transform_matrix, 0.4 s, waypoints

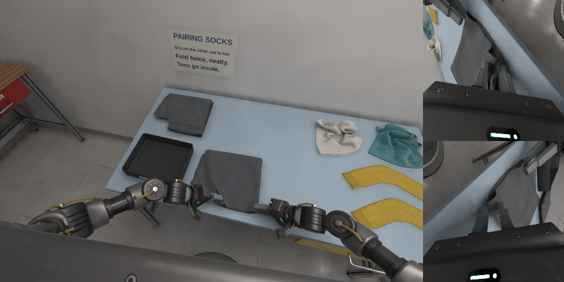R 387 -147 831, 27 69 -67, 28 61 74, 23. L 403 26 831, 23 -71 -67, -25 63 -74, 23. Base. Head 8 54. Camera 123 10 1626, 58 8 -81, 14 -99 0
right matrix: -0.920 0.281 0.272 0.387 0.390 0.607 0.693 -0.147 0.030 0.744 -0.668 0.831; gripper: 0.023
left matrix: -0.942 -0.247 0.227 0.403 -0.334 0.626 -0.705 0.026 0.032 -0.740 -0.672 0.831; gripper: 0.023
base: 0.000 0.000 0.000
head: 0.138 0.941

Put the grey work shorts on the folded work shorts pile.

right matrix: -0.920 0.282 0.272 0.387 0.390 0.606 0.693 -0.177 0.030 0.744 -0.668 0.842
left matrix: -0.942 -0.247 0.227 0.404 -0.334 0.625 -0.706 0.055 0.032 -0.740 -0.671 0.842; gripper: 0.025
head: 0.136 0.941
